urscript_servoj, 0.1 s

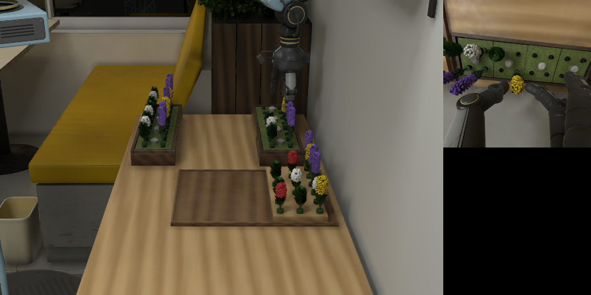R joints 13 71 0 62 1 47 -77, 889 -199 152, 0 0 -100, 45 89 0, 31, tips 0 -28 176, 30 100 174, 0 26 179, -30 108 170. Torso joints 749. Base. Camera -223 -1707 780, 46 80 -39, 87 -50 0
servoj([0.2329, 1.2358, -0.0067, 1.0856, 0.0096, 0.8182, -1.3470])
rq_move(203)
set_thumb([0.000, -0.028, 0.176])
set_index([0.030, 0.100, 0.174])
set_middle([0.000, 0.026, 0.179])
set_ring([-0.030, 0.108, 0.170])
set_torso([0.749])
set_base([0.000, 0.000, 0.0000])

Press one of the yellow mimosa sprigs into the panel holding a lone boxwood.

servoj([0.2338, 1.2165, -0.0062, 1.0985, 0.0085, 0.8245, -1.3474])
rq_move(201)
set_index([0.030, 0.100, 0.175])
set_middle([0.000, 0.027, 0.178])
set_ring([-0.030, 0.109, 0.169])
set_base([0.000, 0.000, -0.0003])
